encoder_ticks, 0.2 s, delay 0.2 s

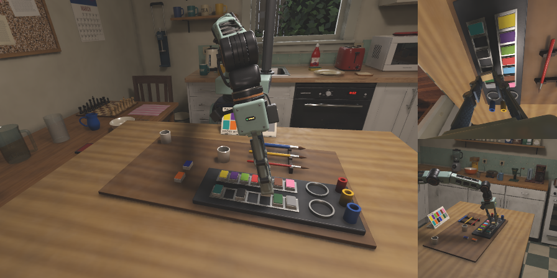R joints -3 75 35 31 -22 65 -80, 766 217 79, 17 27 -95, -98 -8 -20, 31. Torso joints 434. Base. Camera 1168 230 383, -84 -30 -45, -32 95 -4
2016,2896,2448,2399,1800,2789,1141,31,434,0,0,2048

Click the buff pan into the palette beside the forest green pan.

2013,2902,2446,2390,1801,2790,1145,1,434,0,0,2048
